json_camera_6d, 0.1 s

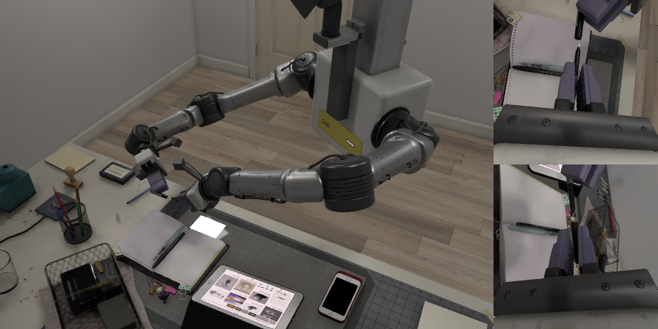R -243 63 1330, 42 78 -47, -24 -40 -88, 10. L -165 91 1279, -67 29 68, 47 -55 69, 8. Base. Camera 1037, -1 -79 -62
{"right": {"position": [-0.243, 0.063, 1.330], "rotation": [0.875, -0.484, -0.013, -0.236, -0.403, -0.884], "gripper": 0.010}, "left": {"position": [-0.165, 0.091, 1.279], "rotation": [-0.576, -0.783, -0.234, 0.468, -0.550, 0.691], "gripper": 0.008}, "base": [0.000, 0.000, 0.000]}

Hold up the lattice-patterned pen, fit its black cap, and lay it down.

{"right": {"position": [-0.243, 0.063, 1.330], "rotation": [0.875, -0.484, -0.015, -0.238, -0.402, -0.884], "gripper": 0.000}, "left": {"position": [-0.166, 0.091, 1.279], "rotation": [-0.577, -0.782, -0.235, 0.466, -0.552, 0.692], "gripper": 0.000}, "base": [0.000, 0.000, 0.000]}
